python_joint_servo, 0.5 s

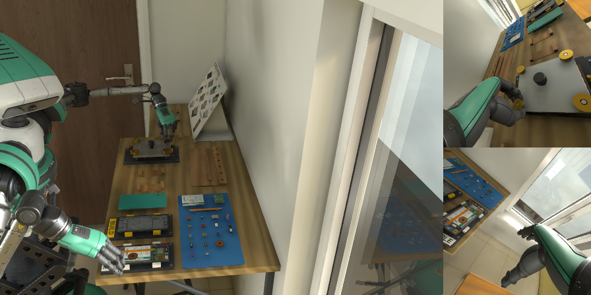R joints -4 46 60 135 71 -109 5, 321 -435 1028, 0 0 -100, 100 0 0, 96, tips 15 -12 123, 21 106 124, 4 106 125, -13 107 122, -28 104 102. L joints 62 77 -52 77 117 -76 -71, 495 445 906, 1 -1 -100, -45 89 -1, 17, tips 16 -30 124, 24 -62 126, 5 -63 125, -10 -43 56, -22 -42 51. Torso joints 221. Base. Camera 507 -1190 1761, 13 87 -48, 99 -13 3
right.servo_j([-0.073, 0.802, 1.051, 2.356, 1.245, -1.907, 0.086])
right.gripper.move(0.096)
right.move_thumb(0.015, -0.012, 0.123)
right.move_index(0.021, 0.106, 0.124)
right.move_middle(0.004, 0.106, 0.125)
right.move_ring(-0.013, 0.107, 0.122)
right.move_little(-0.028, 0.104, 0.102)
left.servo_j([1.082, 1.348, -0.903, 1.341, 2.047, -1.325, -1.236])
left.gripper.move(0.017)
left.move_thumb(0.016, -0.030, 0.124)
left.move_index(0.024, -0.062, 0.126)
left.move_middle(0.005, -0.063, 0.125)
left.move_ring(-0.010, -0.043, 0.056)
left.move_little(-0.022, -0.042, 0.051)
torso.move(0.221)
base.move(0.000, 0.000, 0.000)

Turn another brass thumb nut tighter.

right.servo_j([-0.072, 0.804, 1.048, 2.357, 1.245, -1.906, 0.089])
left.servo_j([1.101, 1.313, -0.898, 1.294, 2.032, -1.386, -1.296])
left.gripper.move(0.002)
left.move_thumb(0.006, -0.055, 0.114)
left.move_index(0.022, -0.048, 0.121)
left.move_middle(0.006, -0.050, 0.120)
left.move_little(-0.021, -0.042, 0.051)
